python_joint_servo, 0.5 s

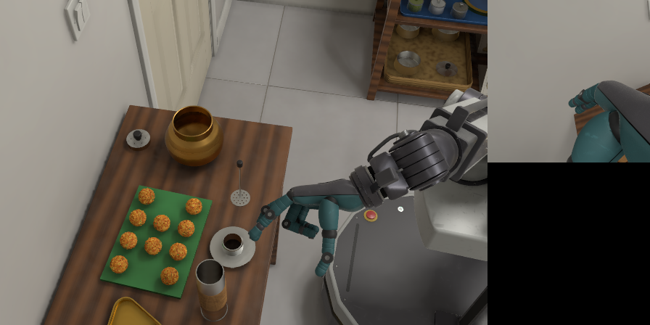R joints -64 126 61 -31 -69 103, 401 531 449, 26 84 -47, 94 -33 -8, 93, tips 15 -10 122, 23 103 119, 6 105 123, -9 32 80, -18 32 71. Torso joints 498. Camera 366 928 1219, 14 -56 -81, -97 -24 0
arm.servo_j([-1.112, 2.206, 0.061, -0.543, -1.196, 1.806])
arm.gripper.move(0.093)
arm.move_thumb(0.015, -0.010, 0.122)
arm.move_index(0.023, 0.103, 0.119)
arm.move_middle(0.006, 0.105, 0.123)
arm.move_ring(-0.009, 0.032, 0.080)
arm.move_little(-0.018, 0.032, 0.071)
torso.move(0.498)

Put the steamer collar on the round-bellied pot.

arm.servo_j([-1.049, 2.109, 0.041, -0.569, -1.243, 1.799])
arm.gripper.move(0.068)
arm.move_thumb(0.015, 0.006, 0.122)
arm.move_index(0.023, 0.090, 0.123)
arm.move_middle(0.006, 0.090, 0.123)
arm.move_ring(-0.009, 0.031, 0.079)
arm.move_little(-0.018, 0.032, 0.072)
